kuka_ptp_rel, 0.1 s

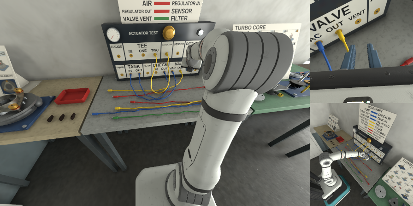R joints 16 10 100 -15 27 20, 649 -194 951, 63 -30 -72, -43 -90 0, 23. Torso joints 242. Base. Camera 5 139 1278, 72 -10 -69, -14 -99 0

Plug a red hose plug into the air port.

PTP_REL {A1 -0.46, A2 -0.11, A3 0.05, A4 -4.63, A5 1.98, A6 7.06}
